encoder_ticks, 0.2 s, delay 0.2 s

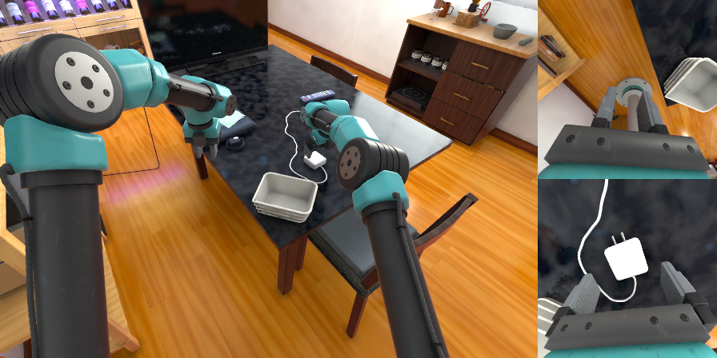R joints -7 74 41 -17 56 -15, 883 -148 80, 20 12 -97, 48 -88 -1, 94. L joints -9 40 91 -25 54 25, 684 224 219, 2 0 -100, 1 -100 0, 34. Camera 51 4 753, 70 4 -71, 5 -100 0
1965,2889,2514,1857,2685,1877,94,1948,2503,3081,1762,2663,2329,34

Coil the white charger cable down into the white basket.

1980,2949,2447,1900,2687,1728,94,1948,2503,3081,1762,2663,2329,34
